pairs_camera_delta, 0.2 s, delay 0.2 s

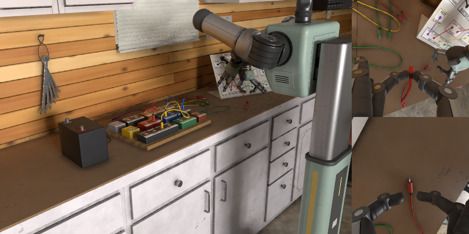R 448 -148 2187, 12 95 29, 91 1 -41, 20, tips 0 -20 128, 23 102 129, 0 18 131, -23 103 129. L 309 -212 1976, -2 47 88, 74 -59 33, 5, tips 0 13 144, 23 -84 143, 0 -10 146, -23 -78 145. Base. Camera 658, -2 -94 -33

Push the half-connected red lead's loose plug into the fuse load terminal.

R: position x=+1 y=+13 z=+2 rotation rx=-0.1 ry=+0.5 rz=+0.2 grip=-1 thumb thumb_x=+0 thumb_y=-1 thumb_z=+1 middle middle_x=+0 middle_y=+0 middle_z=+0 ring ring_x=+0 ring_y=-1 ring_z=+0 | L: position x=+0 y=+0 z=+0 grip=-5 thumb thumb_x=+0 thumb_y=-23 thumb_z=-12 index index_x=+0 index_y=-4 index_z=-3 middle middle_x=+0 middle_y=+34 middle_z=-22 ring ring_x=+0 ring_y=+0 ring_z=+0 | base forward=+0 left=+0 turn_left=+0.0
